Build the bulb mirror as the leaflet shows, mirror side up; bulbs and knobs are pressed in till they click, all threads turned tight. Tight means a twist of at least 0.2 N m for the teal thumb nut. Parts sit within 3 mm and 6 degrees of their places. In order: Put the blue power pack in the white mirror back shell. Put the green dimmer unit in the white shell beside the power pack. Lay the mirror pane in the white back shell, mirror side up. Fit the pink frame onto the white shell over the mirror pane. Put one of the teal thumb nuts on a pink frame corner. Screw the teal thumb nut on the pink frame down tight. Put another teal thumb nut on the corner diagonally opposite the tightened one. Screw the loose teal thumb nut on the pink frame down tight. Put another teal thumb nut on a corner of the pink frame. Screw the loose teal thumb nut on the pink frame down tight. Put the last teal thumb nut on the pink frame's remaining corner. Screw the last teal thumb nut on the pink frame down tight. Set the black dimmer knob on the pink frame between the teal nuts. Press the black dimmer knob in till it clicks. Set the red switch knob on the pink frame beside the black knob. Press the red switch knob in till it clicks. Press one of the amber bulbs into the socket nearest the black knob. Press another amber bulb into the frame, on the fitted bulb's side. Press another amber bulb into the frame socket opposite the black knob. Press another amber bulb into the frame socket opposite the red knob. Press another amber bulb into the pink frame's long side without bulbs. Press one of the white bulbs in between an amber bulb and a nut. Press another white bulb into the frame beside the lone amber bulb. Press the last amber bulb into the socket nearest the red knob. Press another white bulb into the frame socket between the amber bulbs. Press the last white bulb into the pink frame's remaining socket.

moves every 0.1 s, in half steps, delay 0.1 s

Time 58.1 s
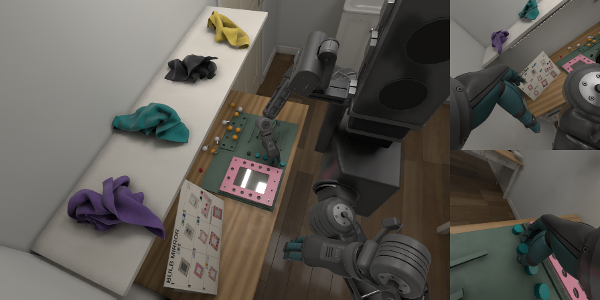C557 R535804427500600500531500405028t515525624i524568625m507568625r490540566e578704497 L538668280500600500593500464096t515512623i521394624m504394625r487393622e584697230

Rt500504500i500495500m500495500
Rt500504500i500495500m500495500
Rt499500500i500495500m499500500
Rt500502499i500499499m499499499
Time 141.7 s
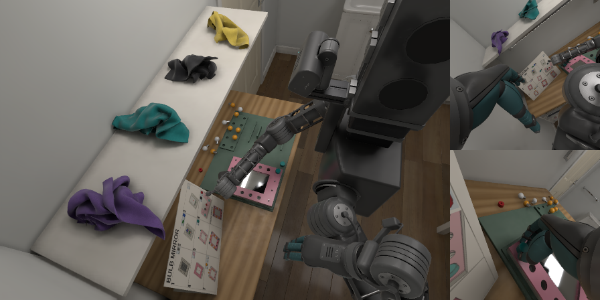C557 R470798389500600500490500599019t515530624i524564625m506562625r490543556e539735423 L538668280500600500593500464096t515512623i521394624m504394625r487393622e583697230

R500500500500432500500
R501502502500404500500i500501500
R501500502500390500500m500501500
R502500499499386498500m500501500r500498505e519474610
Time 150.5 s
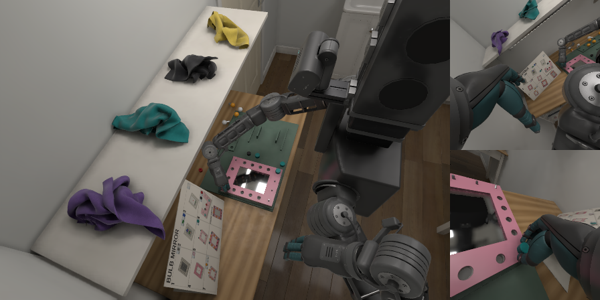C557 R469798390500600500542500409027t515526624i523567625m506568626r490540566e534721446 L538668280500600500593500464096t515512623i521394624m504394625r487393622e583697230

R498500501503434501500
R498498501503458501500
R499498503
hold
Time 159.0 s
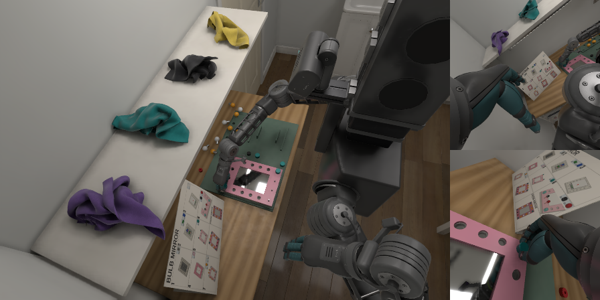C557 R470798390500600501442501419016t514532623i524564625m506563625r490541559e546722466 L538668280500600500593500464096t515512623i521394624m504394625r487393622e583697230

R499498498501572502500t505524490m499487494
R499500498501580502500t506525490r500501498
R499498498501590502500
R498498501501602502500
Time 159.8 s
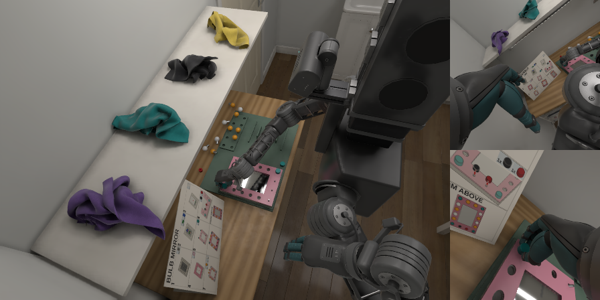C557 R470798389499600500407500537015t507533623i524560625m507564625r490543556e554742451 L538668280500600500593500464096t515512623i521394624m504394625r487393622e583697230

R501498504502538499500
Rt518525491i497492497m498484493
hold
R502498506502502499500t520525490
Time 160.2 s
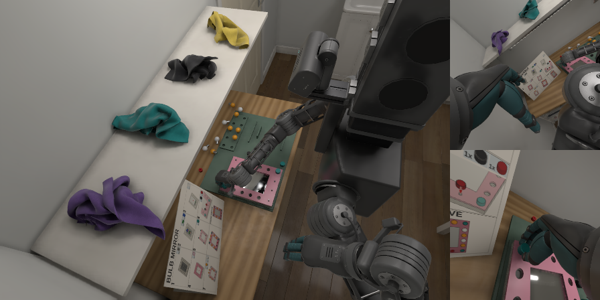C557 R469798389499600500420499560014t506533623i525560625m506564626r490543556e552745441 L538668279500600500593500464096t515512623i521394624m504394625r487393622e583697230

R500498506502534499500
R500498506499578498500e470492430
R502498506501576497500e465484438
R503498508502538499500
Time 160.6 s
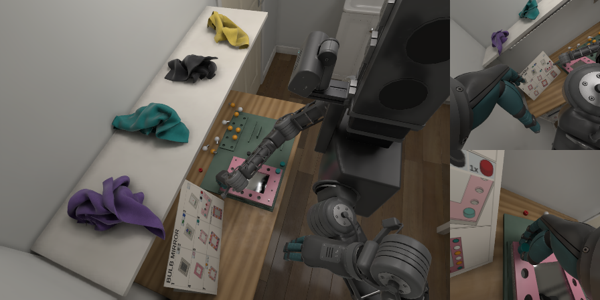C557 R469798389499600500443500582015t509533623i524560625m506565626r490543556e550745434 L538668279500600500593500464096t515512623i521394624m504394625r487393622e583697230

R505500507502512499500t519526489m500483492
hold
Rt514524491i498492497m499484493
Rt509511497i498496498m499492497
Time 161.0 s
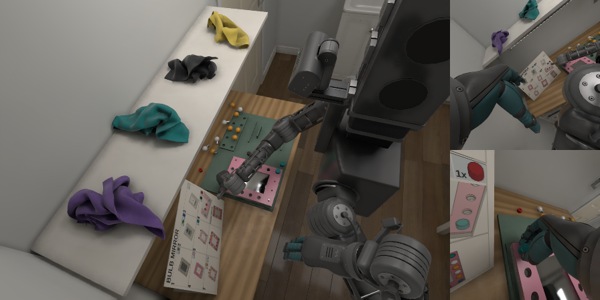C557 R469798389499600501451499587015t509533623i525561625m507565626r490543556e547743430 L538668280500600500593500464096t515512623i521394624m504394625r487393622e583697230

Rt498500500i500498500m499502501e493492505
R499498503t498498500i500500499m500505501
Rt498497499i500502499m500506500
Rt502490500i500511500m500511500r500498503
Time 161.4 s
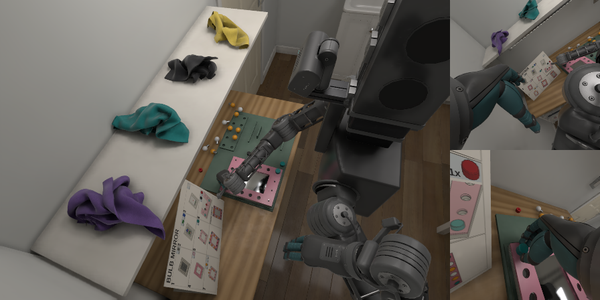C557 R469798390499600501452499587021t509529624i525562625m506566626r490543556e547742431 L538668280500600500593500464096t515512623i521394624m504394625r487393622e583697230

Rt505489500i500513501m500507500r500499505
Rt505492501i499509501r500499505
Rt503498500i499502500r500499506
hold
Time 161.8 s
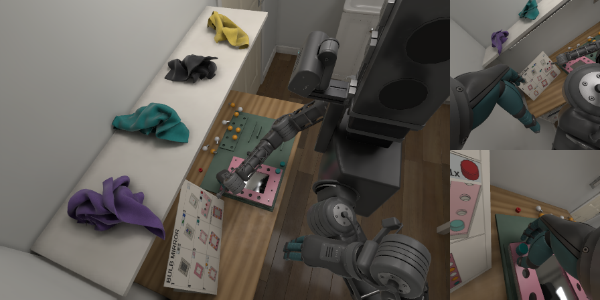C557 R469797390499600501452499587041t513519624i525575625m506574626r490542561e547742431 L538668280500600500593500464096t515512623i521394624m504394625r487393622e583697230

Rt501501500r500499504
Rm500499499r500499502
Re492492507
R503482501500496500500
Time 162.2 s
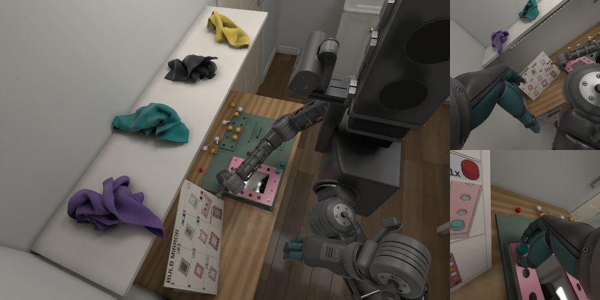C557 R470798390499600501452499587039t514520624i524574625m506574625r490540566e547742431 L538668280500600500593500464096t515512623i521394624m504394625r487393622e583697230

R505456507500488500500
R512458515500470500500
R522480526500448500500e521492586
R531500533499436498500e537494602
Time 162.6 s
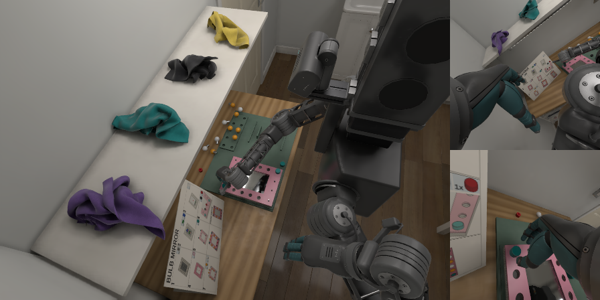C557 R471791392499600501439499579039t514520624i524574625m506573625r490540566e546741438 L538668280500600500593500464096t515512623i521394624m504394625r487393622e583697230

R532504535499432498500e546494598
R531506531499432498500
R531504531500432500500
R529504534500432500500
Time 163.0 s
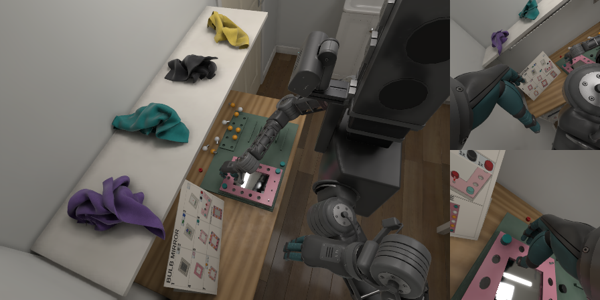C557 R478791398500600501408499540039t514520624i524574625m506573625r490540566e555739459 L538668280500600500593500464096t515512623i521394624m504394625r487393622e583697230

R531506533497432499500e544458586
R529506534497432499500e541450579
R529504534498432501500e538448569
R531504533500432500500e533446561
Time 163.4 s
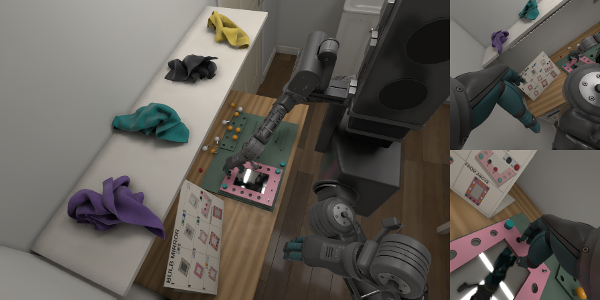C557 R484792405499600501400499491039t514520624i524574625m506573625r490540566e564731476 L538668280500600500593500464096t515512623i521394624m504394625r487393622e583697230

R529506534499432498500e524442553
R529504534499432498500e512436545
R529504534497432499500
R527504533497436499500
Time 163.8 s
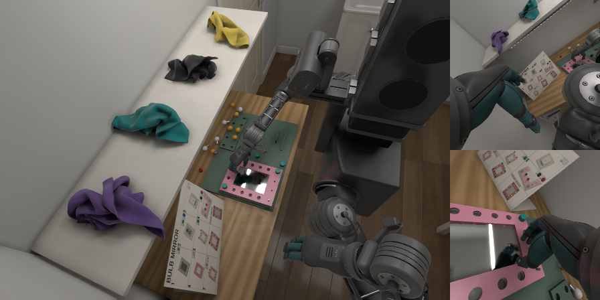C557 R491793412499600501417500444039t514520624i524574625m506573625r490540566e570719488 L538668280500600500593500464096t515512623i521394624m504394625r487393622e583697230

R522504532499440498500
R522504530499442498500
R524504530499442498500
R525504529500440500500
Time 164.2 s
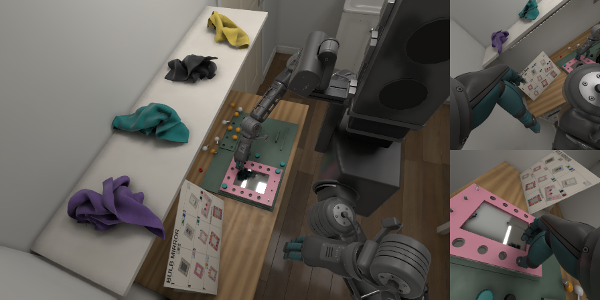C557 R497794419499600501448500414039t514520624i524574625m506573625r490540566e569708492 L538668280500600500593500464096t515512623i521394624m504394625r487393622e583697230

R527504528500436500500
R530504530499432498500
R528504530499430498500
R529506532500430500500e484504491
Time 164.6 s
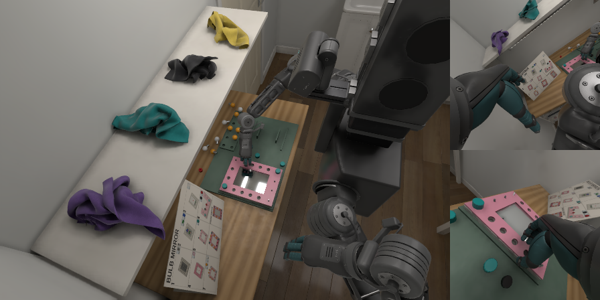C557 R502795424499600501486501401039t514520624i524574625m506573625r490540566e570709492 L538668280500600500593500464096t515512623i521394624m504394625r487393622e583697230

R531506531500432500500e480498490
R529504534500432500500
R529504532500432500500
R526504531502438499500
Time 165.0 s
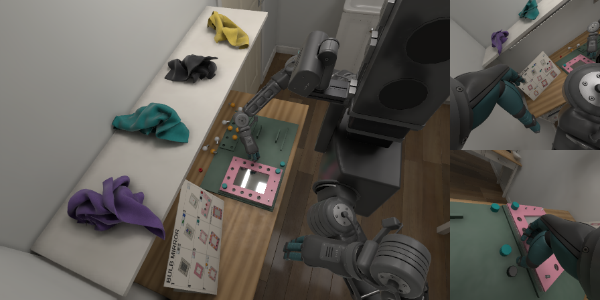C557 R509796432499600500541500409039t514520624i524574625m506573625r490540566e566709490 L538668280500600500593500464096t515512623i521394624m504394625r487393622e583697230

R518504519502460499500
hold
hold
hold
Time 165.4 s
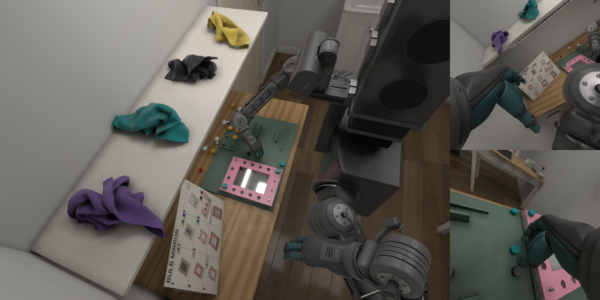C557 R512797435499600500562500421039t514520624i524574625m506573625r490540566e564709489 L538668280500600500593500464096t515512623i521394624m504394625r487393622e583697230

R507516502502500499500
R516530503
R516536503e499510496
R508530504
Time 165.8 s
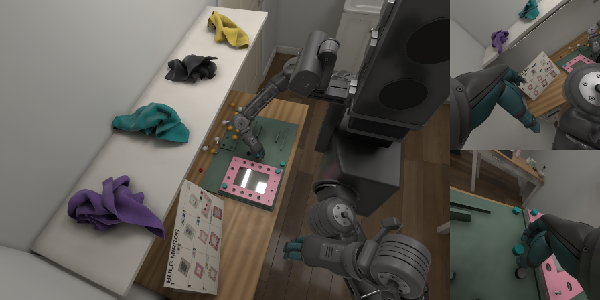C557 R514801435500600501562501421039t514520624i524574625m506573625r490540566e564711489 L538668280500600500593500464096t515512623i521394624m504394625r487393622e583697230

R501518502
hold
hold
hold
Rt501504500i500496500m500496500
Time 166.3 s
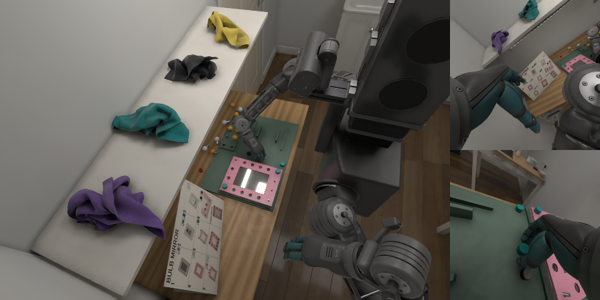C557 R515804436499600501562501421039t514520624i524574625m506573625r490540566e564712488 L538668280500600500593500464096t515512623i521394624m504394625r487393622e583697230

hold
Rt500504500i500496500m500496500
Rt500503500i500496500m500496500
Rt500503500i500496500m500496500
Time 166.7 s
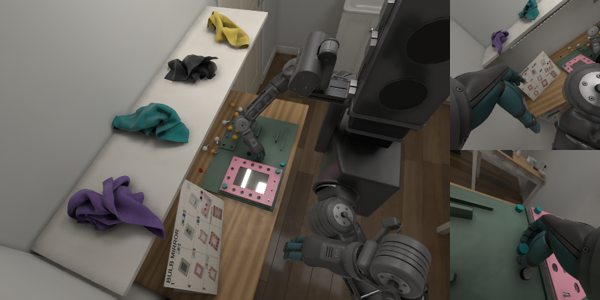C557 R515804436499600501562501421031t515524624i524569625m506569625r490540566e564712488 L538668280500600500593500464096t515512623i521394624m504394625r487393622e583697230

Rt500503500i500496500m500496500
Rt500503500i500496500m500496500
Rt500504500i500496500m500496500
Rt500504500i500496500m500496500
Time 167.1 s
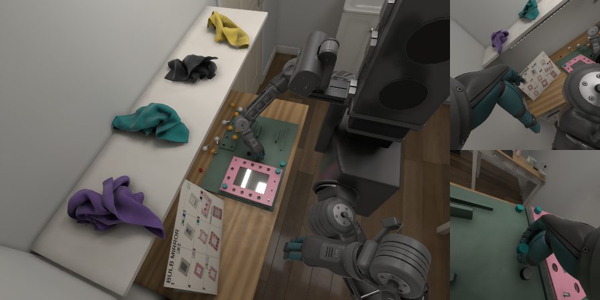C557 R515804436499600501562501421023t515527624i524565625m506565625r490540566e564712488 L538668280500600500593500464096t515512623i521394624m504394625r487393622e583697230

Rt500499500i500495500m500498500
Rt500503499i499499499
Rt501510498i499497499m500497499r500500498
Rt501514497i499497499m500496498r500500497
Rt501510498m500497498r500500497
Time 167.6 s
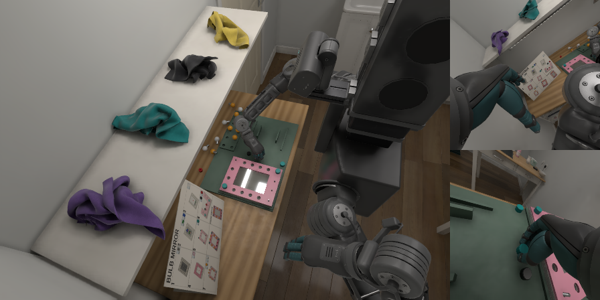C557 R515804436499600501562501421019t515528624i524562625m506562625r490540565e564712488 L538668280500600500593500464096t515512623i521394624m504394625r487393622e583697230

R499488498t500509498i499494498m500495498r500500497
R497464499500498500500t500509498m500494498r500500497
R479452495500486500500r500500497
R449456489500466500500t501511497r500500497
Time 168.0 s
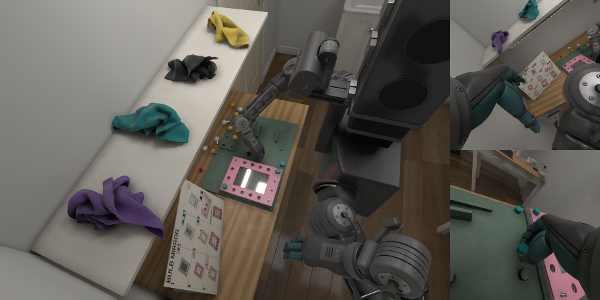C557 R515801436499600501562501422018t515529624i524562625m506562625r490540561e564710489 L538668280500600500593500464096t515512623i521394624m504394625r487393622e583697230

R424466479500450500500t501512497r500501497
R415472476502444499500t501513497i499494499m500494498e402490425
R413476476502442499500t501514496i499493498r500501498e402488412
R413476476502440499500m500493497r500501499e410488403
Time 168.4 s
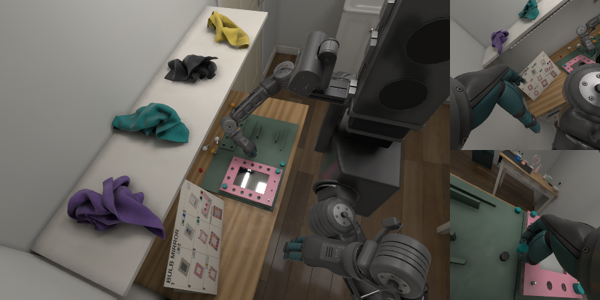C557 R501793432499600501583501445018t515529624i524562625m506562625r490541558e550709479 L538668280500600500593500464096t515512623i521394624m504394625r487393622e583697230

R429490479500450500500r500501499
R453510487500466500500r500501499
R477522496502482499500
hold
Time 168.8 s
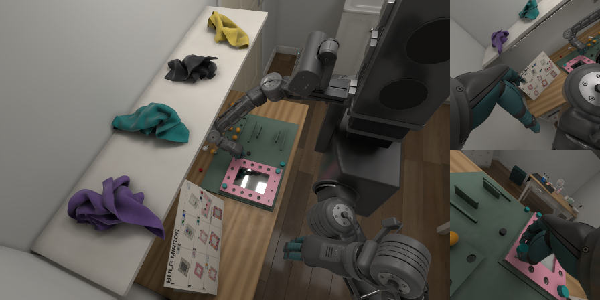C557 R486791428500600500597500477017t515530624i524562625m506562625r490542556e535708461 L538668280500600500593500464096t515512623i521394624m504394625r487393622e583697230

hold
hold
hold
hold
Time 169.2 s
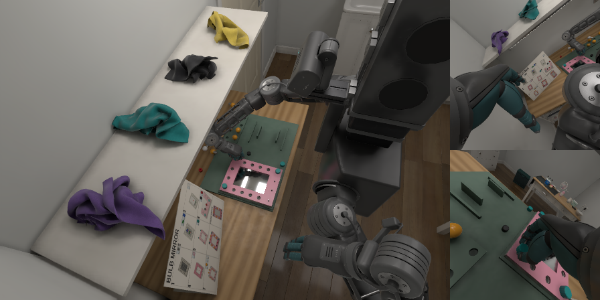C557 R485793428500600501598500480017t515530624i524562625m506562625r490543556e534709459 L538668280500600500593500464096t515512623i521394624m504394625r487393622e583697230

Re510520503
Re516534503
Re517538500
Re516534496
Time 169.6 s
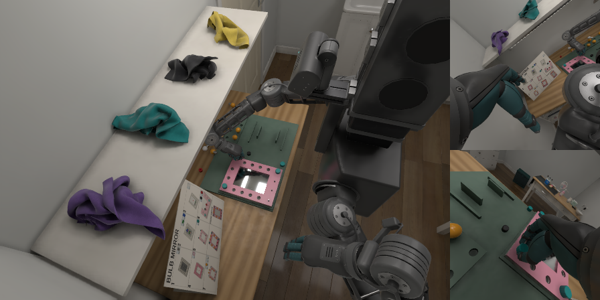C557 R485793428500600501598500480017t515530624i524562625m506562625r490543556e535713459 L538668280500600500593500464096t515512623i521394624m504394625r487393622e583697230

Re515534495
Re512528493
hold
hold
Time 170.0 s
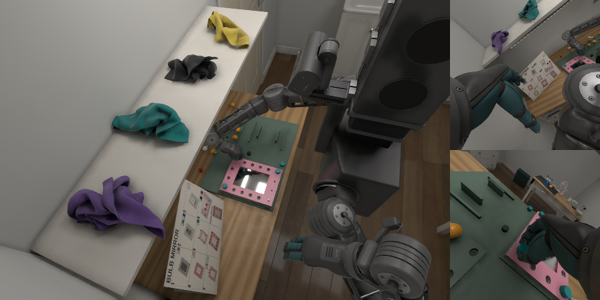C557 R485793428500600501598500480017t515530624i524562625m506562625r490543556e538719458 L538668280500600500593500464096t515512623i521394624m504394625r487393622e583697230

hold
R499504498499500503500
R499508498
R500510500
R498510501
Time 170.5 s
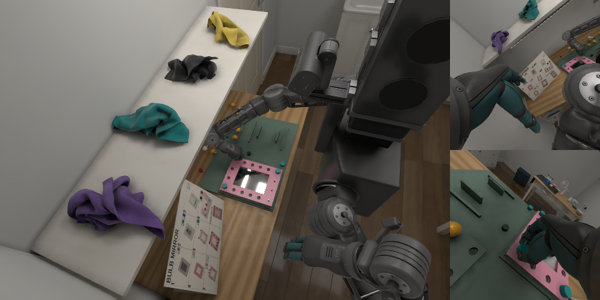C557 R485794428499600501598501480017t515530624i524562625m506562625r490543556e539720458 L538668280500600500593500464096t515512623i521394624m504394625r487393622e583697230

R498510501
R500512500
R500512500
R500510500
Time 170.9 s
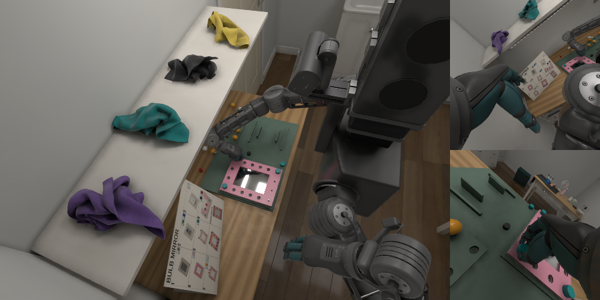C557 R485795428499600501598501480017t515530624i524562625m506562625r490543556e539721457 L538668280500600500593500464096t515512623i521394624m504394625r487393622e583697230

R500506500
hold
hold
R497504499500502500500
R497504499500506500500
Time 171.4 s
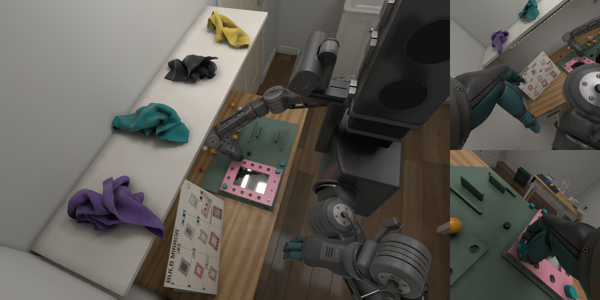C557 R485797428499600501598501480017t515530624i524562625m506562625r490543556e539721456 L538668280500600500593500464096t515512623i521394624m504394625r487393622e583697230

R497502499501518502500
R498502501499536503500
R498504501498564501500
R498504501498590501500
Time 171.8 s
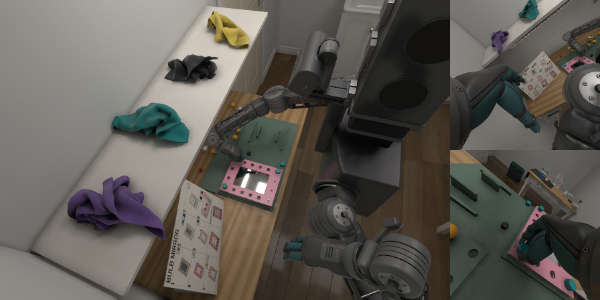C557 R485797428499600501594501467017t515530624i525563625m506563625r490543556e540722458 L538668280500600500593500464096t515512623i521394624m504394625r487393622e583697230

R498504501499604503500
R498504501499606503500e573522565
R498504501498606501500
R498504501498606501500
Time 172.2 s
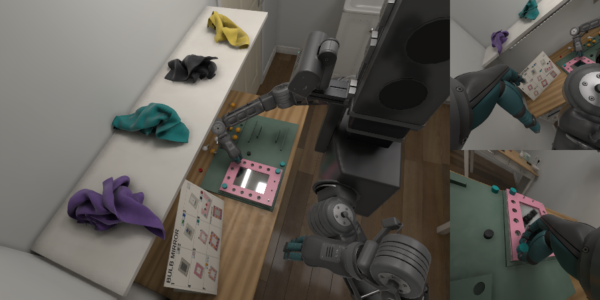C557 R485797428498600501552502414017t515530624i525563625m507562625r490543556e552727469 L538668280500600500593500464096t515512623i521394624m504394625r487393622e583697230

R499504503498606501500
R501502502498606501500
R500502500498606501500
R500504500499602503500e580524520
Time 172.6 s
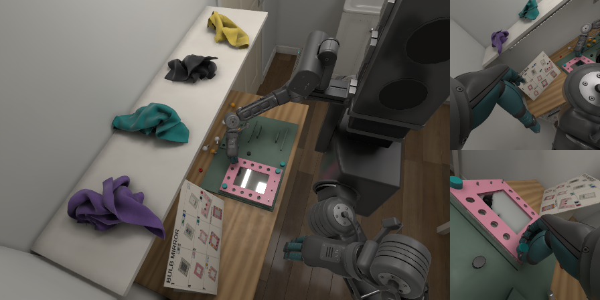C557 R485797428499600501479501402017t516530624i525562625m507562625r490543556e569730480 L538668280500600500593500464096t515512623i521394624m504394625r487393622e583697230

R500502500499596503500e571534502
R500502500499592503500
R500502500498590501500t502513496i498493498
R500502500498592501500
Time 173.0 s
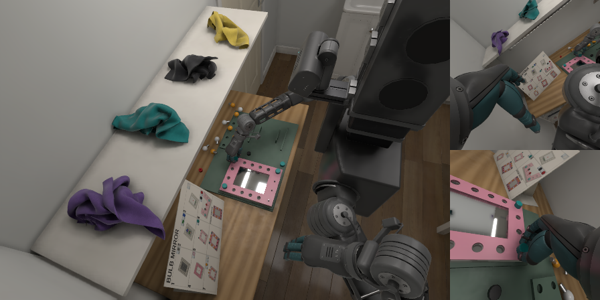C557 R485797428499600501421500439017t515530624i525562625m506562625r490543556e584736481 L538668280500600500593500464096t515512623i521394624m504394625r487393622e583697230

R499502498500594500500
R501502497501600502500
R501502497501604502500
R499502498500606500500
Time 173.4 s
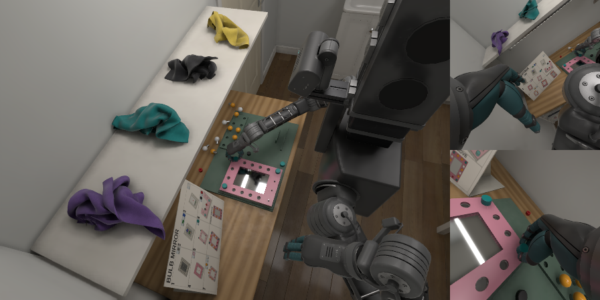C557 R485797428499600500400499502018t515529624i524562625m506562625r490543556e590747471 L538668280500600500593500464096t515512623i521394624m504394625r487393622e583697230

R499502498500606500500
R499502498500608500500
R501502497500594500500
R501502497502556499500t504514496
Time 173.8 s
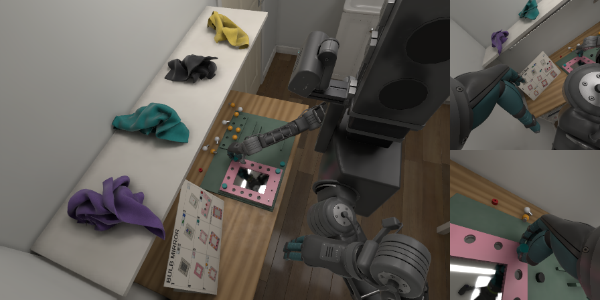C557 R485797428498600500429499570018t514529624i524562625m506562625r490543556e586758450 L538668280500600500593500464096t515512623i521394624m504394625r487393622e583697230

R501502497502520499500
hold
hold
R499502498500498500500t502509498i499495499m500496499
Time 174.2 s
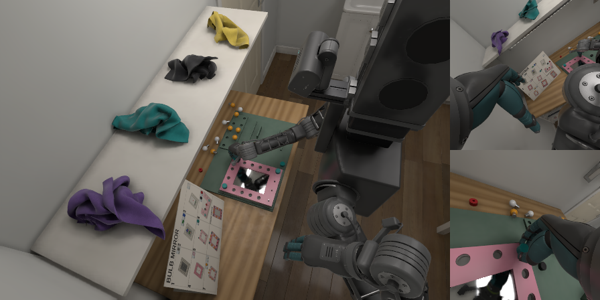C557 R485797428498600501448498586017t515529624i524562625m506562625r490543556e582760442 L538668280500600500593500464096t515512623i521394624m504394625r487393622e583697230

R499502498500494500500t500502500i500499500m500499500
R501502497500482500500t500498500i500501500m500502500
R501502497500464500500t500497500i500504500m500504500e517492541
R500502500500432500500m500503500
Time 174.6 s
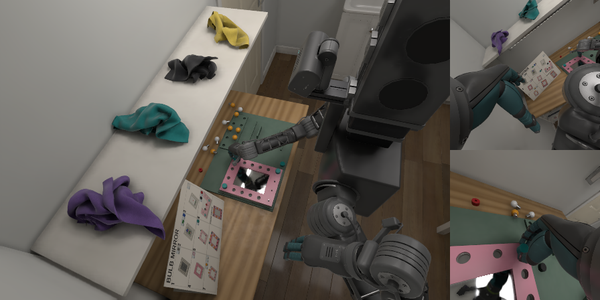C557 R485797428498600501443498582020t515528624i524563625m506563625r490543556e583759444 L538668280500600500593500464096t515512623i521394624m504394625r487393622e583697230

R498502501500404500500t500499500
R501500502500390500500e533450609
R501498502500386500500i500501500m500501500r500499504
R499496504500390500500r500499505
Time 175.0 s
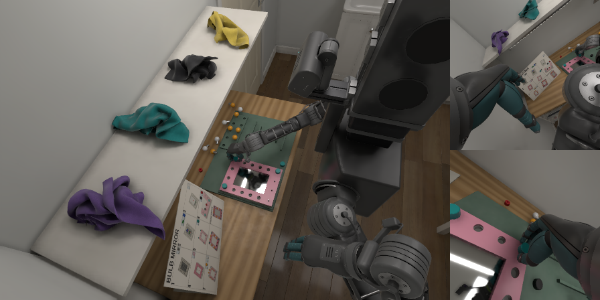C557 R485798428499600501406499534025t515526624i524566625m506566625r490543556e589753462 L538668280500600500593500464096t515512623i521394624m504394625r487393622e583697230

R501498502500394500500m500501500r500498506
R499498503498402501500i500501500m500501500r500499505
R498498505498410501500t500499500r500499504
R497498503498416501500r500500503e450448533
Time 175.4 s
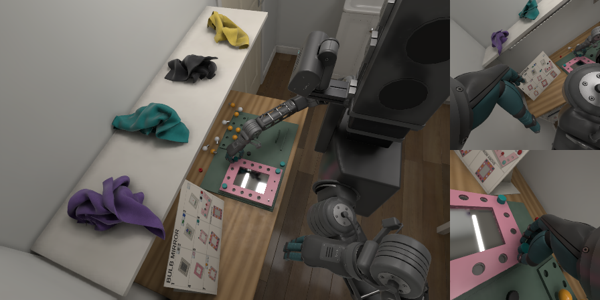C557 R485797428499600502406500467026t515526624i524567625m506567625r490541562e587739479 L538668280500600500593500464096t515512623i521394624m504394625r487393622e583697230

R498498501499414498500r500500502
R497498503499412498500e432456507
R498498501500406500500
R497496503500398500500
